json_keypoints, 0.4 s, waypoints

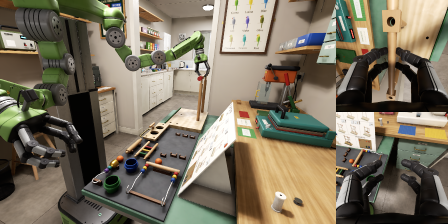R 471 -398 246, 77 28 -58, 34 -94 0, 39, tips 18 -28 147, 18 27 146, -18 28 146, -18 -27 146. L 551 557 356, 25 2 -97, -96 -9 -25, 12, tips 19 13 146, 18 -14 146, -18 -14 146, -18 14 146. Base. Camera 833 -573 462, -42 85 -33, 89 45 3
{"right": {"points": [378.3, -431.2, 314.7, 460.4, -370.1, 245.5, 480.7, -425.6, 245.7], "thumb": [18.4, -27.6, 146.6], "index": [18.4, 27.5, 146.3], "middle": [-18.4, 27.5, 146.3], "ring": [-18.4, -27.5, 146.3]}, "left": {"points": [520.4, 554.7, 471.8, 535.6, 555.3, 351.7, 566.2, 558.2, 359.8], "thumb": [18.6, 13.3, 146.3], "index": [18.4, -14.5, 146.3], "middle": [-18.4, -14.1, 145.8], "ring": [-18.4, 13.9, 145.8]}, "base": [0.0, 0.0, 0.000]}

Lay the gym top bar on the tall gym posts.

{"right": {"points": [378.6, -431.0, 314.8, 460.7, -370.0, 245.3, 480.9, -425.5, 245.6], "thumb": [18.4, -28.5, 146.6], "index": [18.4, 27.7, 146.3], "middle": [-18.4, 27.7, 146.3], "ring": [-18.4, -27.7, 146.3]}, "left": {"points": [520.4, 555.1, 460.6, 541.2, 556.3, 342.0, 560.7, 558.2, 347.1], "thumb": [18.6, -3.2, 138.6], "index": [18.4, 8.4, 135.6], "middle": [-18.4, 7.3, 135.8], "ring": [-18.4, -7.0, 136.0]}, "base": [0.1, 0.3, 0.000]}
